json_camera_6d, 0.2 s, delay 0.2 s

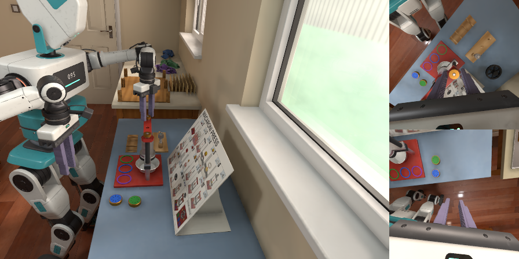R -397 118 774, -9 87 49, -10 48 -87, 29. L -218 -62 1140, -9 87 49, 49 -39 78, 43. Base. Camera 786, 9 -87 -49
{"right": {"position": [-0.397, 0.118, 0.774], "rotation": [0.991, 0.126, -0.040, -0.097, 0.484, -0.870], "gripper": 0.029}, "left": {"position": [-0.218, -0.062, 1.140], "rotation": [-0.866, -0.312, 0.391, 0.492, -0.391, 0.777], "gripper": 0.043}, "base": [0.000, 0.000, 0.000]}

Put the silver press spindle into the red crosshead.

{"right": {"position": [-0.397, 0.118, 0.774], "rotation": [0.991, 0.126, -0.040, -0.097, 0.484, -0.870], "gripper": 0.029}, "left": {"position": [-0.212, -0.090, 1.132], "rotation": [-0.901, -0.280, 0.330, 0.424, -0.414, 0.805], "gripper": 0.043}, "base": [0.000, 0.000, 0.000]}
